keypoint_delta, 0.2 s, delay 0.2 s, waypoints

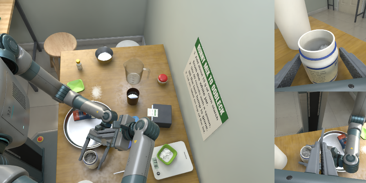R -104 899 301, -68 71 16, 22 0 97, 5. L -180 1189 247, -36 43 -83, -92 0 40, 98. Base. Camera 1237, 5 87 50, 100 -6 0

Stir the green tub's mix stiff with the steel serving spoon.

R500500500502499504499499495 L507490518502502501502501501 B500500500
